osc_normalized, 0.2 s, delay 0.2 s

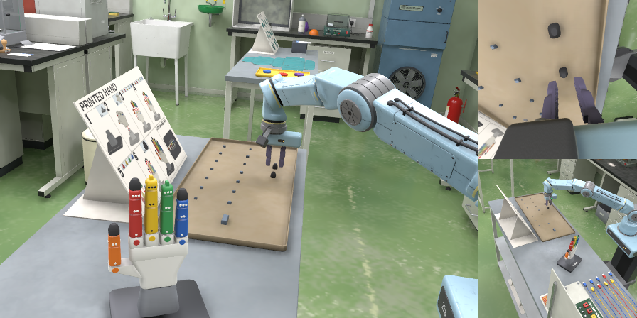R 569 -495 951, -1 1 -100, -100 -3 1, 24. Base. Camera 458 721 1430, 15 -92 -37, -98 -19 7

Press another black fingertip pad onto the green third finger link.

[-0.006, 0.001, -0.076, 0.000, 0.000, 0.000, 0.32, 0.000, 0.000, 0.000]
